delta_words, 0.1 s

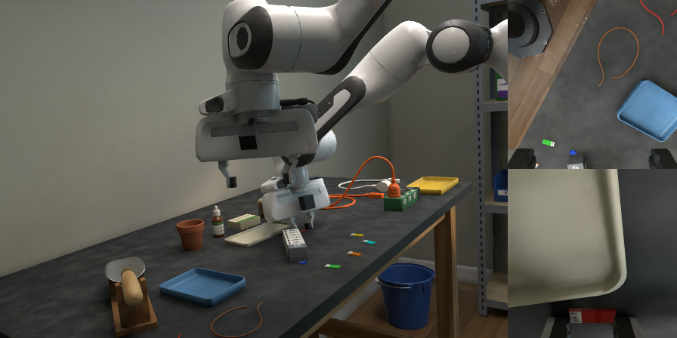R 97 347 1193, 12 98 -17, 83 0 56, 30. L -3 131 756, -1 99 -10, -99 0 12, 80. Camera 361, -1 15 99, 100 9 0

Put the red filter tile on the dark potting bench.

R up 19 near 5 tipaway 0 close 3 L down 3 near 4 cw 3 close 11
